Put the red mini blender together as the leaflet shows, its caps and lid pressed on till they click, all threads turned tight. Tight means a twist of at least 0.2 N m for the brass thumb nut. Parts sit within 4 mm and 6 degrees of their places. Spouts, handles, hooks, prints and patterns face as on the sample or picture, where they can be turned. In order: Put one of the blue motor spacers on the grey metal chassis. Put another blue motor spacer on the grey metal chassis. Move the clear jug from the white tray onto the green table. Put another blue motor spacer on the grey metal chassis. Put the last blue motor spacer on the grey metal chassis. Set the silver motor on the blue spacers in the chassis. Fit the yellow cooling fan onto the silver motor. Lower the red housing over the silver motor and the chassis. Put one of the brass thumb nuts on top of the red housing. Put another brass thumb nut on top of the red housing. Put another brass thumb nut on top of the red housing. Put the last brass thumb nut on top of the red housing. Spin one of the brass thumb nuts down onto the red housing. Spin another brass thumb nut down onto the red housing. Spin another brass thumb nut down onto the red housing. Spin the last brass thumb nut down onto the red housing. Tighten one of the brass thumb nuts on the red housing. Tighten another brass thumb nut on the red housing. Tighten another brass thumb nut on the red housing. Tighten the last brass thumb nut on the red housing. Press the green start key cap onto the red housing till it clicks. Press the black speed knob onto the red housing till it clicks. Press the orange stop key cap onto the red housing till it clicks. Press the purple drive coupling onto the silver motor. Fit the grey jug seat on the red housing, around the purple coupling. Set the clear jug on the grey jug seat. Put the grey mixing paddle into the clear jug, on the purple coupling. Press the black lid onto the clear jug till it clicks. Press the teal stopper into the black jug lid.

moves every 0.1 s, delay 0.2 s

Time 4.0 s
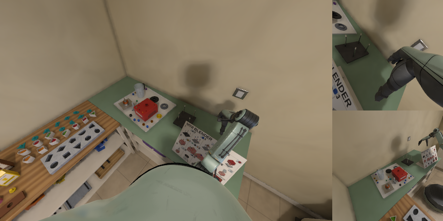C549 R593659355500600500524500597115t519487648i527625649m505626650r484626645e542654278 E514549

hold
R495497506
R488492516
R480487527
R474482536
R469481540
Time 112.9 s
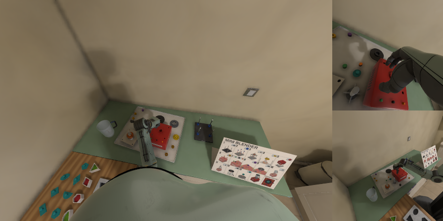C549 R470699373497600502553499585066t519514649i530599649m508599650r487548580e487666264 E471549

R445503498499500500500
R445502498
R446502498499500500500
R446502498499500499500
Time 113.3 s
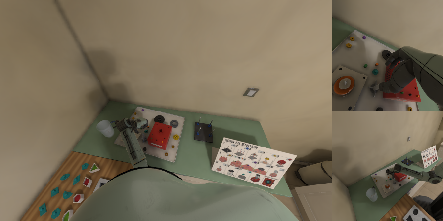C549 R445700372499600502553499585066t519514649i530599649m508599650r487548580e478663270 E471549

R448503498
R462509499
R479513499
R492510499
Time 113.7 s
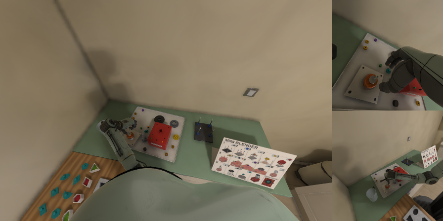C549 R423702371501600501553499585066t519514649i530599649m508599650r487548580e466658277 E471549

hold
hold
hold
R500511500499500500500
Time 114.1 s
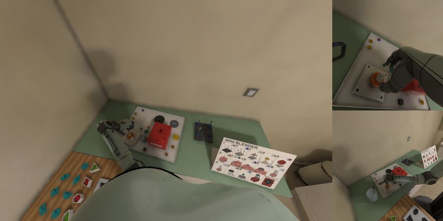C549 R419705371500600501553499585066t519514649i530599649m508599650r487548580e463657278 E471549

R501522500
R501528500
R500529500
R500528499
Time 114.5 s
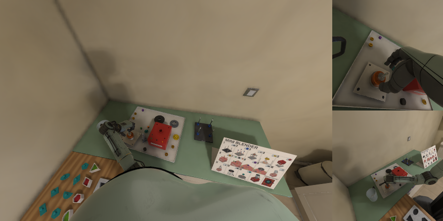C549 R419711371500600500553500585066t519514649i530599649m508599650r487548580e463657278 E471549

R500525499
R500520500
R500514500
R500507500
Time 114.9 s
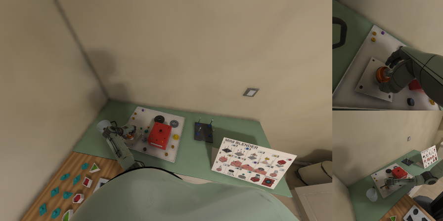C549 R419723370500600500553500585066t519514649i530599649m508599650r487548580e463657278 E471549

hold
hold
hold
Rt500504500i500498500m500498500
Rt500507500i500494500m500495500
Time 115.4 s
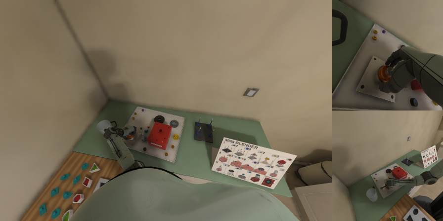C549 R419726371500600500553500585066t519514649i530599649m508599650r487548580e463656278 E471549

Rt500510500i500491500m500492500
Rt500501500i500500501m500499500
Rt502520498i499492500m500491498r500500498
Rt504540491i499482498m500482495r500500496
Rt505554482i498474494m499475492
Rt505551483r500500496
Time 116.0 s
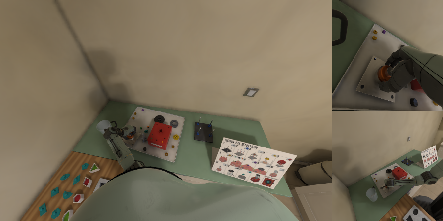C549 R419726371500600500553500585059t519517649i530595650m508596650r487548578e463656278 E471549

Rt505548482i498477494m499473492r500500497
Ri498476494r500500497
R502504500t506549481i498475494m500472491r500501497
R502499500
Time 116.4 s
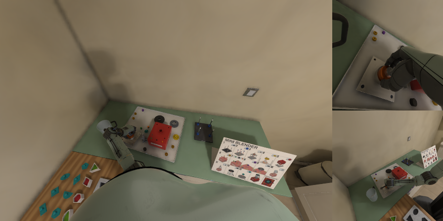C549 R419725371500600501553499585048t519525648i531589650m507594650r487548574e463656279 E471549

R502493500m499471490r500501497
R501485501
R500479501r500501497
R499481500
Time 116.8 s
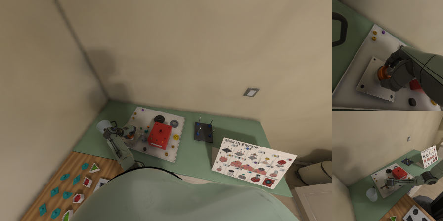C549 R420724370501600500553500585048t519525648i531589650m507594651r487550570e463657277 E471549

R500486499
Rt506549480m501472490r500501499
hold
R500495501
